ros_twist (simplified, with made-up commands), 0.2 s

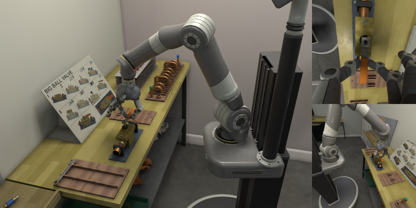R 514 -180 131, 8 -3 -100, 96 -27 8, 14, tips 0 -19 175, 30 95 176, 0 18 178, -30 95 176. Base. Camera 306 1044 932, 5 -85 -52, -100 -3 -4

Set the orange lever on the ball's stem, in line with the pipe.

twist: {linear: {x: -0.004, y: -0.002, z: -0.034}, angular: {x: 0.00, y: 0.00, z: 0.00}}
gripper: {position: 0.000}
thumb: {thumb_x: 0.000, thumb_y: 0.000, thumb_z: 0.000}
index: {index_x: 0.000, index_y: 0.000, index_z: 0.000}
middle: {middle_x: 0.000, middle_y: 0.000, middle_z: 0.000}
ring: {ring_x: 0.000, ring_y: 0.000, ring_z: 0.000}
cmd_vel: {linear: {x: 0.000, y: 0.000}, angular: {z: 0.00}}
